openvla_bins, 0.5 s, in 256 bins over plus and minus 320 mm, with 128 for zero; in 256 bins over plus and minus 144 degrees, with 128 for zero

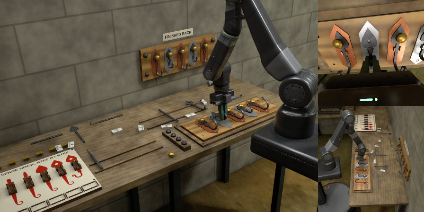R 297 49 1527, 12 94 32, 85 -26 46, 9. Base. Camera 1572, -5 -90 -43

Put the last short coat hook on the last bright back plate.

128 132 130 128 128 128 0 128 128 128
